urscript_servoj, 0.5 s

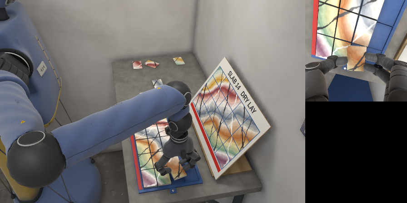R joints 125 63 -126 109 -80 13 116, 679 -490 885, 0 1 -100, 96 29 0, 41, tips 0 -33 160, 15 31 160, -15 31 160. Torso joints 556. Base. Camera 539 -1137 1810, 6 74 -66, 100 -10 -1
servoj([2.1737, 1.0910, -2.2015, 1.9028, -1.4018, 0.2288, 2.0223])
rq_move(186)
set_thumb([0.000, -0.033, 0.160])
set_index([0.015, 0.031, 0.160])
set_middle([-0.015, 0.031, 0.160])
set_torso([0.556])
set_base([0.000, 0.000, 0.0000])

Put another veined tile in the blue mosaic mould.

servoj([2.1482, 1.0970, -2.1910, 1.9058, -1.3942, 0.2042, 2.2394])
rq_move(211)
set_thumb([0.000, -0.023, 0.156])
set_index([0.015, 0.025, 0.157])
set_middle([-0.015, 0.024, 0.158])
set_base([0.000, 0.000, -0.0002])
